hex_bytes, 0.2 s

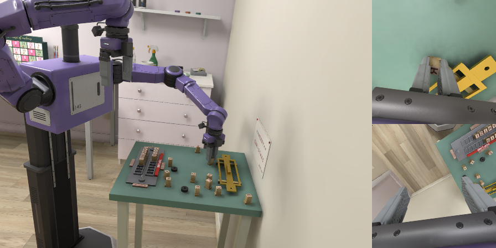R -192 214 843, 0 100 0, 40 0 92, 94. L 181 630 1162, 0 100 0, 86 0 50, 18. Base. Camera 666, 4 38 93, 100 -10 0

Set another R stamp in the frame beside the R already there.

80080080080080080000080F7DD69F801801881FFA800800800
